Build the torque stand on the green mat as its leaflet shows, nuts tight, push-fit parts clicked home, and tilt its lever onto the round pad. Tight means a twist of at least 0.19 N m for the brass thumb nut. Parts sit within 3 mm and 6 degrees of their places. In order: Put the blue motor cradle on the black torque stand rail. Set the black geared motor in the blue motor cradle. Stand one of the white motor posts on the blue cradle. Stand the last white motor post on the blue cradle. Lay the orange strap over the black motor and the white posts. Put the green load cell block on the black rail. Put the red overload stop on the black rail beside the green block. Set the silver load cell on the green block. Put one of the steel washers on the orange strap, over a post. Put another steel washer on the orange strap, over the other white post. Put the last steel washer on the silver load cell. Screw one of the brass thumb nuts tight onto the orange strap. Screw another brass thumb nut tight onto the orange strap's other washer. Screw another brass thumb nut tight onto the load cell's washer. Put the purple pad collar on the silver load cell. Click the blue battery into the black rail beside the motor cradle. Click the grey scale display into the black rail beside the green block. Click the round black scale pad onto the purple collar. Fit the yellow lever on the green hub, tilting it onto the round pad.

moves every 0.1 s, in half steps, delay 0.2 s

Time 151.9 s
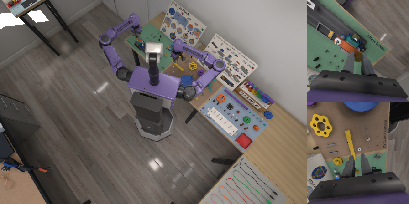C571 R534815453500600500426500433021e603764405 L448821525500600500417500556024e396755460

L498502500500650500500
L498502500500652500500e496524502
L498502500500652500500
L498502500500652500500
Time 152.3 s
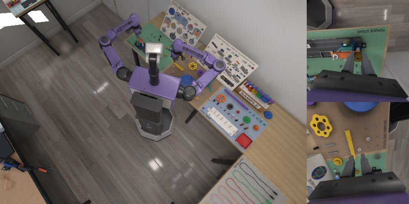C571 R535815453500600500426500433021e603764405 L448821525500600500473500596024e395758460

L498502500500652500500e498520502
L498502500500646500510
L498502500500608500504
hold
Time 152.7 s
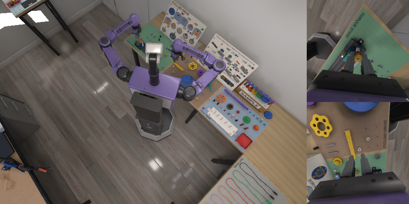C571 R534815453500600500426500433021e603764405 L448821525500600500560500580034e395761460

L498498498
L497496492
L508496481
L521498470
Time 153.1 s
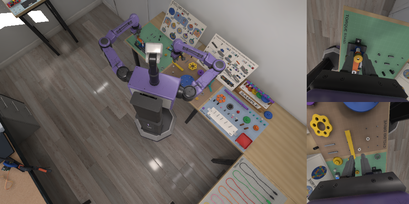C571 R534815453500600500426500433021e603764405 L448821524500600500573500568028e394762460

L527498475e502504502
L521498492
L491498527
L460500554
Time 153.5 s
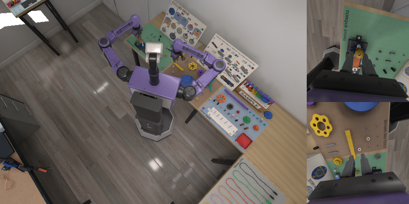C571 R534815453500600500426500433021e603764405 L451821521500600500574500568028e394762460

L451502547500500500500
L464502520
L502502478
L537500447
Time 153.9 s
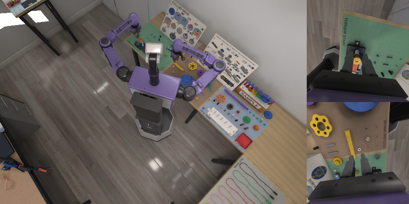C571 R534815453500600500426500433021e603764405 L445821528500600500574500568028e395763461

L549498453
L536498478
L498498520e517506512
L463500551
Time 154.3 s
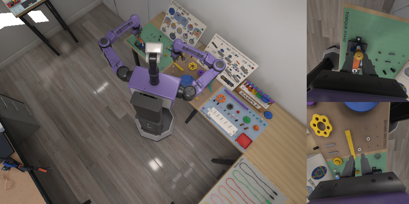C571 R535815453500600500426500433021e603764405 L451821522500600501574499568028e394762460

L451502547
L466502523500498500500
L504502478500486500500
L541498450502472500500
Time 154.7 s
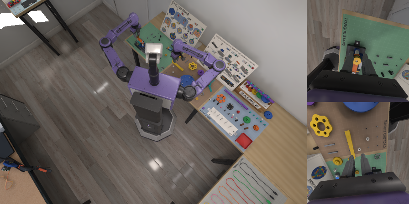C571 R534815453500600500426500433021e603764405 L445821528500600500573500568028e395763461

L551498457502462500500
L538498486500456500500
L492500519498454500500e510498505
L448500539498452500500e498504500
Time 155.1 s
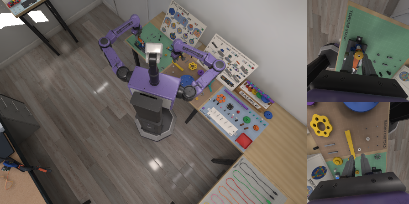C571 R534815453500600500426500433021e603764405 L451821522500600501561499580028e395761460

L439502526500452500500
L459500504500452500500
L514502483502452500500
L559500476500454500500
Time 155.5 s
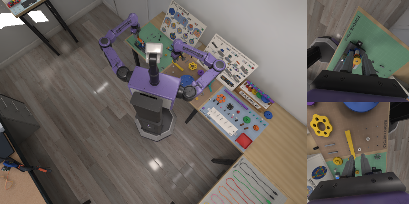C571 R534815453500600500426500433021e603764405 L444821526500600500538500593028e393761460

L565498488500454500500
L540498506500454500500
L483498512500452500500e500498500
L437500508500452500500e470502481
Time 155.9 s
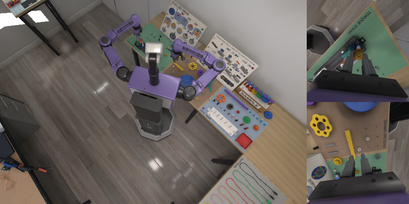C571 R535815453500600500426500433021e603764405 L452821525500600500510500600028e397759461

L432500493500452500500e458502474
L461500484500454500500e470500481
L519500492500454500500e508494505
L566500507500456500500e542492524
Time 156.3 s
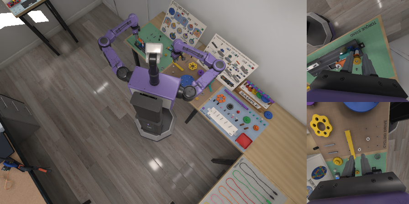C571 R534815453500600500426500433021e603764405 L444821524500600500486500599028e392759458

L567500513500468502500
hold
L522500502500492500500
hold
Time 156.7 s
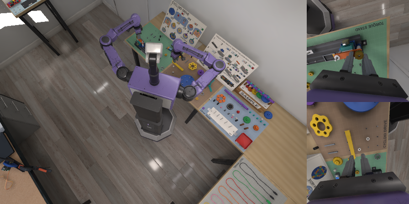C571 R535815453500600500426500433021e603764405 L453821526499600500467499594028e398758462

hold
hold
L497500508500486498500
L487500513500472498500
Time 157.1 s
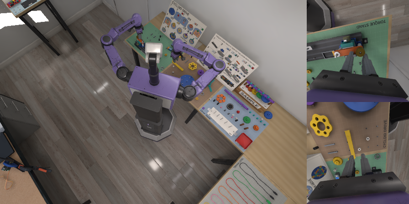C571 R534815453500600500426500433021e603764405 L453821526499600501466499594028e399758462

L458500498500460500500
L434500475500456500500
L445500462500454500500
L475500467500454500500
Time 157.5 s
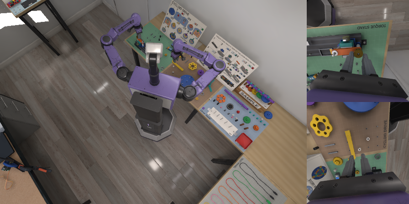C571 R535815453500600500426500433021e603764405 L447821525500600501447500585028e396758460

L520500502498460500500
L553500535498468500500e557496534
L548500547
L521500534
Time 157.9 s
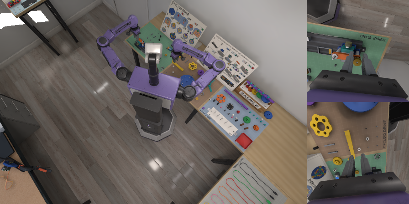C571 R534815453500600500426500433021e603764405 L449821525500600500430500572028e395756460

L476500496
L448498459
L453500449
L478500464
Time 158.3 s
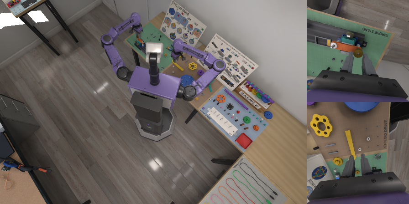C571 R535815453500600500426500433021e603764405 L449821526500600500429500570028e396757460

L520500504
L550500539
L547500549500500502500e561502536
L520500536
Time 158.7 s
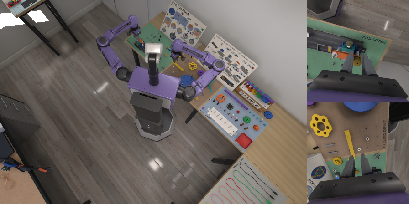C571 R534815453500600500426500433021e603764405 L448821524500600500429500570028e395756460

L478500496
L448500459
L453500449
L478500464
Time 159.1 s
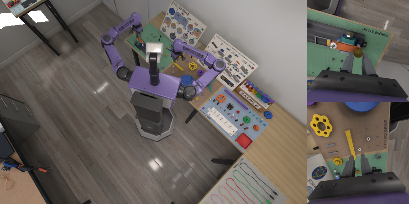C571 R535815453500600500426500433021e603764405 L448821525500600500429500570028e396757461

L520500504
L550500539
L545500549
L521500534
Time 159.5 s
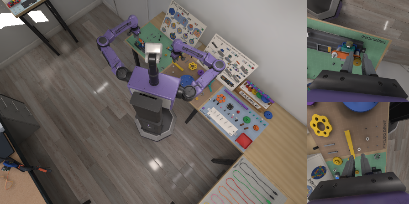C571 R534815453500600500426500433021e603764405 L448821524500600500429500570028e395756460

L478500496e481508490
L448500459e439512466
L453500449
L478500464
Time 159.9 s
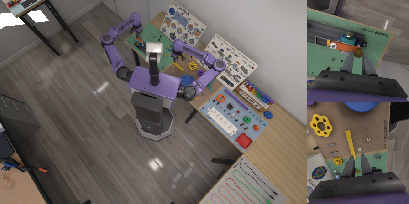C571 R535815453500600500426500433021e603764405 L449821526500600500429500570028e396757461

L522500504
L552500539
L545500549
L519500536
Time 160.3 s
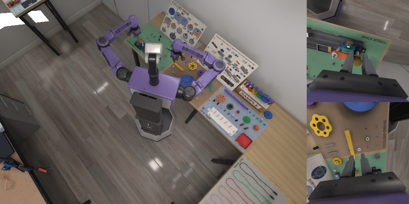C571 R534815453500600500426500433021e603764405 L448821524500600500429500570028e395757460

L478500496
L448500459
L453500449
L478500464e462510478
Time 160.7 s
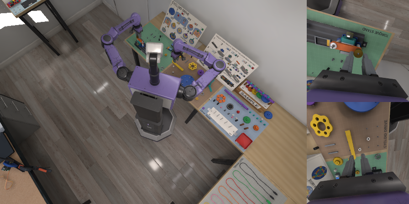C571 R535815453500600500426500433021e603764405 L449822526500600500429500570028e396756460

L520500504e513506509
L552500539
L547500549
L520500536
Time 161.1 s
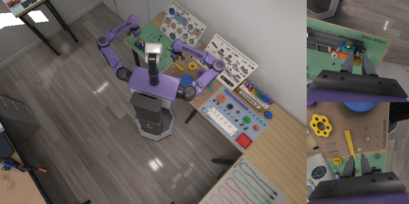C571 R534815453500600500426500433021e603764405 L448822524500600500429500570028e395757460

L478498496
L448498461
L450498453
L467498465
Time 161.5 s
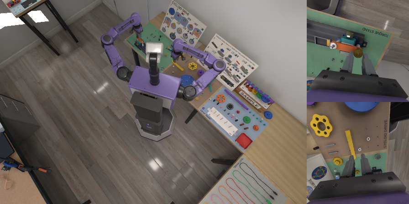C571 R535815453500600500426500433021e603764405 L449822526500600500429500570028e396757461

L486500480
hold
hold
hold
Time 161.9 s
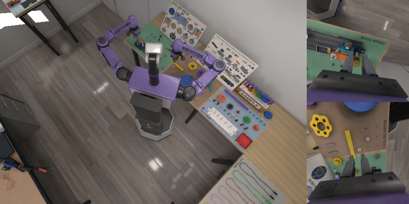C571 R534815453500600500426500433021e603764405 L445822521500600501429500570028e391757457

hold
hold
L502500498
L510500499
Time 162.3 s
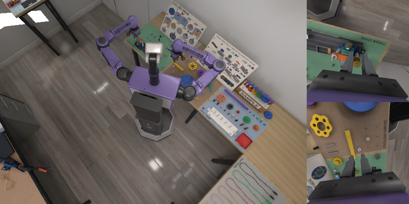C571 R534815453500600500426500433021e603764405 L445822521500600500429500570028e391757457

L534498521
L552498547
L545498553e561504536
L520500536e532508519
L478500496
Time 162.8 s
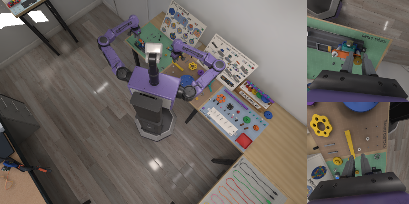C571 R534815453500600500426500433021e603764405 L449821525500600500429500570028e398756461

L450500459
L455498449
L480498464
L520500504
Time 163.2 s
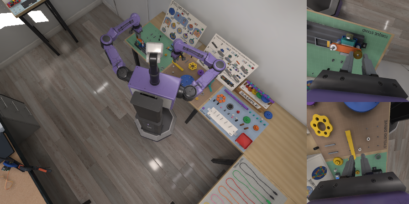C571 R535815453500600500426500433021e603764405 L447822525500600500429500570028e393757459

L550502539
L545502549
L519500536
L478498496e481508490
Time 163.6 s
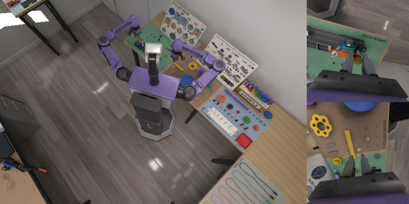C571 R534815453500600500426500433021e603764405 L449822525500600500429500570028e398756461

L448498459
L455500449
L476500461
L507500489
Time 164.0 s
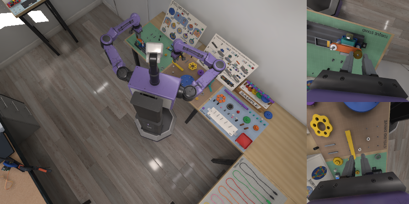C571 R535815453500600500426500433021e603764405 L447821524500600501429500570028e393757459

L527500513
L524500522
L514500520
hold
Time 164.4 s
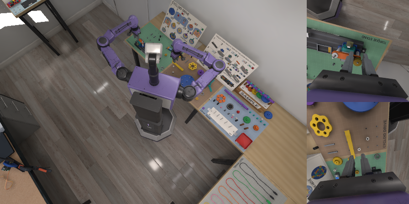C571 R534815453500600500426500433021e603764405 L447822523500600500428499570028e394756459

L499498506
hold
L498500500500500500485
L500500500
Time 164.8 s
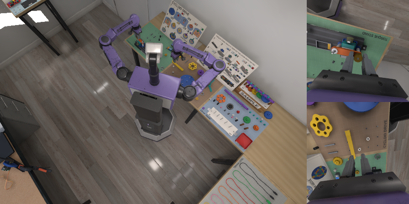C571 R534815453500600500426500433021e603764405 L448822525500600500429500570028e396756460

hold
hold
L500500500500508500500
L500500500500546500500
L500500500500590500500e494518499
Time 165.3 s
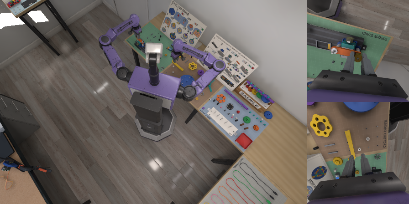C571 R534815453500600500426500433021e603764405 L448822525500600500429500570023e396756460

L500500500500626500500
L500500500500638500500
L500500500500618500500
L500500500500592500500
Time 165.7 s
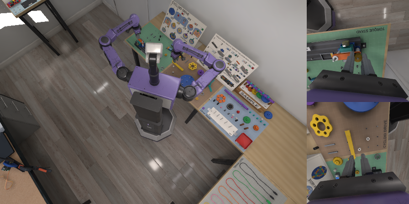C571 R534815453500600500426500433021e603764405 L448822525500600500485500599024e395759460

L500500500500490500500
hold
hold
hold
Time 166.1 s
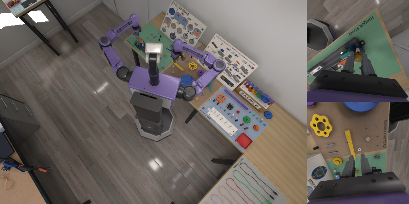C571 R534815453500600500426500433021e603764405 L448822525500600500496500600024e395759460

hold
hold
hold
hold
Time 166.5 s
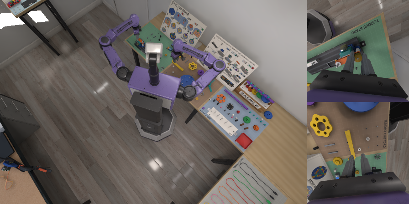C571 R534815453500600500426500433021e603764405 L448822525500600500489500599024e395758460

hold
hold
hold
hold
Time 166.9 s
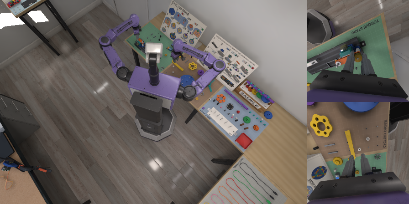C571 R534815453500600500426500433021e603764405 L448822525500600500489500599024e395758460

hold
hold
hold
hold
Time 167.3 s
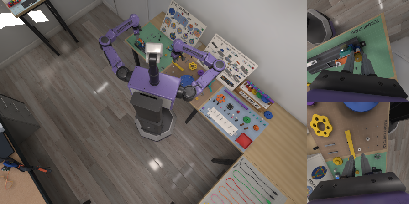C571 R534815453500600500426500433021e603764405 L448822525500600500488500599023e395758460

hold
hold
hold
hold
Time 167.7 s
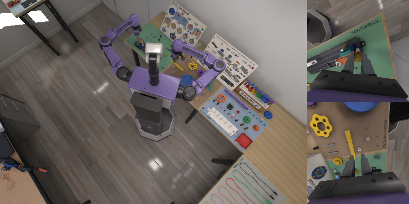C571 R534815453500600500426500433021e603764405 L448822525500600500488500599023e395758460

hold
hold
hold
hold
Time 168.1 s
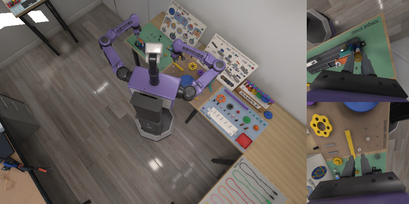C571 R534815453500600500426500433021e603764405 L448822525500600500488500599023e395758460

hold
hold
R500492500 L500500500500500500510
R500486500 L500500500500500500508
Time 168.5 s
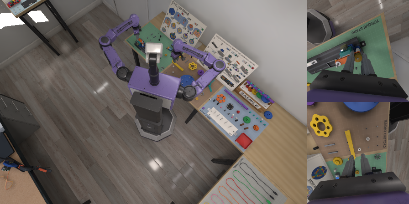C571 R534815453500600500426500433021e603764405 L448822525500600500488500599023e395758460

R500480500
R500478500
R500482500
L500498500
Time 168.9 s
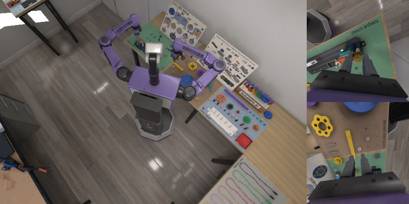C571 R534812453500600500426500433021e603762405 L448822525500600500488500599031e395758460

L500486500e498504500
L500472500
L500452500
L500434500
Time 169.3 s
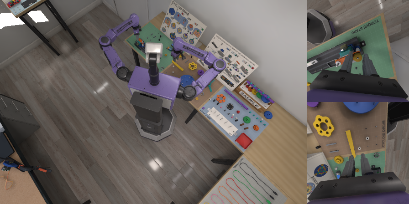C571 R534811453500600500426500433021e603761405 L448819525500600500488500599031e395758460

L500434500
L502444498
L500466498
hold
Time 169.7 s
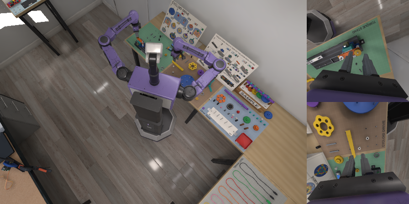C571 R534811453500600500426500433021e603761405 L448810525500600500488500599031e395755460

hold
hold
L500498500
hold
hold
